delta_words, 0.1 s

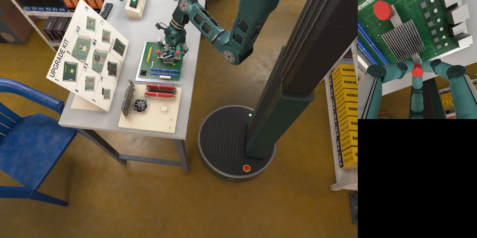R -83 902 759, 1 100 0, 90 -1 44, 15, tips 0 -16 151, 14 8 151, -14 8 152. Base. Camera 968, -8 91 41, 100 9 0

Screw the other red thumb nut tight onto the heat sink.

R up 1 cw 28 close 15t500508496i490495495m510494494 B500500500
